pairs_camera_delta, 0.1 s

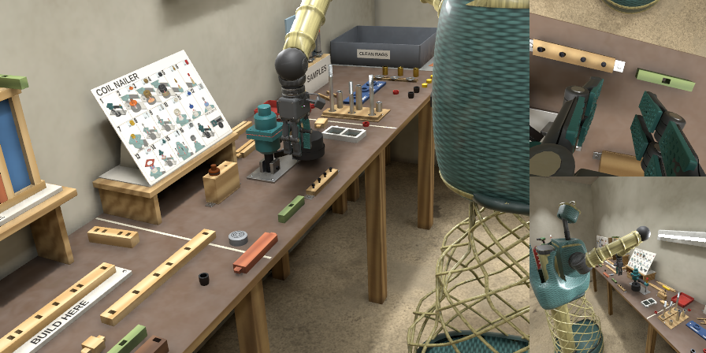R 92 -87 1800, 9 90 42, -55 40 -74, 45. Base. Camera 845, -9 -90 -42

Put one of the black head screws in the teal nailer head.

position x=+21 y=+32 z=+36 rotation rx=-0.3 ry=-2.2 rz=-1.1 | base forward=+0 left=+0 turn_left=+0.0
